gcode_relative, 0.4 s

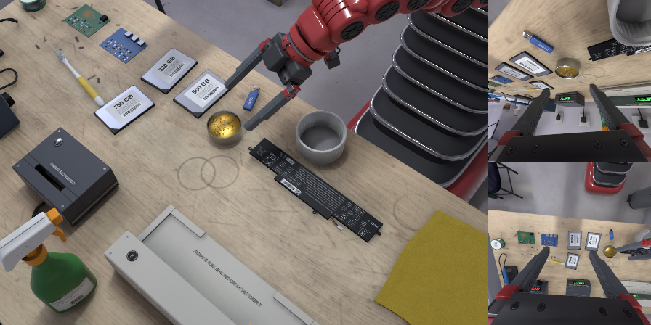R 608 -372 266, 0 0 -100, 0 100 0, 80. L 676 -123 88, 59 -40 -70, 44 89 -14, 80. Camera 1087 307 862, -36 -38 -85, -66 75 -6

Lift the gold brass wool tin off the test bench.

T2 G91 G1 X-2.3 Y-4.6 Z-1.4 A1.9 B-0.5 C-0.7 S80.0
